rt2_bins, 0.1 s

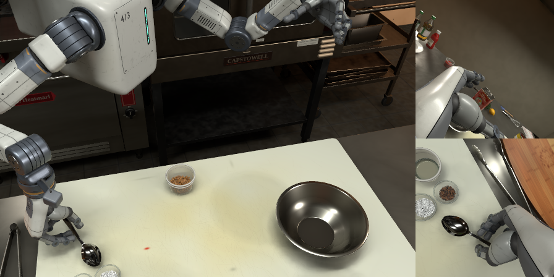R 233 -439 58, 27 47 -84, -27 -80 -54, 15, tips 15 32 124, 23 62 126, 6 61 125, -10 40 66, -22 39 60. L 530 82 392, -10 -99 -13, -99 12 -11, 96, tips 15 12 123, 21 -106 124, 4 -106 125, -13 -107 122, -28 -104 102. Camera 718 -714 785, -35 64 -69, 87 50 1

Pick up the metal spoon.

0 128 127 126 128 128 128 216 128 128 128 128 128 128 128 128 128 128 128 128 128 128 128 128 128 128 128 128 128 0 128 128 128 128 128 128 128 128 128 128 128 128 128 128 128
